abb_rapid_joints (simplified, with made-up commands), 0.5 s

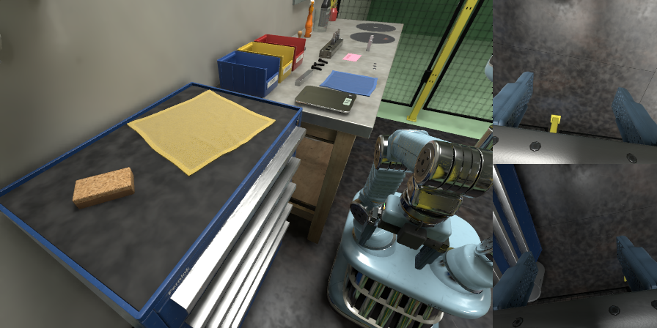R joints -53 17 -43 54 -9 116 7, 425 -202 889, 0 0 -100, 0 100 0, 94. L joints -24 13 2 58 -21 116 17, 425 203 877, 0 0 -100, 0 100 0, 94. Torso joints 169. Camera 781 -333 1346, -65 -38 -66, -49 87 -2
T_ROB_R: MoveAbsJ [-53.2,17.3,-43.2,54.1,-8.9,116.5,7.2], v10, fine, tool0;
T_ROB_R: g_MoveTo 94.0;
T_ROB_L: MoveAbsJ [-23.7,12.9,1.8,58.1,-20.6,116.3,17.4], v10, fine, tool0;
T_ROB_L: g_MoveTo 94.0;
Set_torso [169.0];

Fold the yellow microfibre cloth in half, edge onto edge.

T_ROB_R: MoveAbsJ [-53.4,17.1,-43.3,54.8,-9.0,116.1,7.2], v150, fine, tool0;
T_ROB_L: MoveAbsJ [-23.2,12.7,2.5,58.8,-20.7,115.9,17.7], v150, fine, tool0;
Set_torso [225.2];
